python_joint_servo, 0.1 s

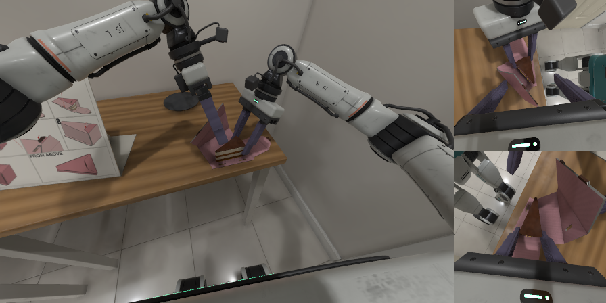R joints 73 32 -61 82 -84 97 -65, 492 -107 34, -17 39 -91, 92 40 0, 56. L joints 97 8 -82 62 -67 95 -25, 485 -33 121, -23 -28 -93, -96 -9 27, 128. Torso joints 236. Base. Head -9 49. Camera 148 -12 402, 65 -10 -75, -15 -99 0
right.servo_j([1.271, 0.564, -1.070, 1.433, -1.468, 1.690, -1.139])
right.gripper.move(0.056)
left.servo_j([1.702, 0.147, -1.438, 1.082, -1.167, 1.659, -0.437])
left.gripper.move(0.128)
torso.move(0.236)
base.move(0.000, 0.000, 0.000)
head.move(-0.149, 0.849)

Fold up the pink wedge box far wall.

right.servo_j([1.263, 0.588, -1.064, 1.468, -1.467, 1.682, -1.104])
right.gripper.move(0.050)
head.move(-0.147, 0.848)
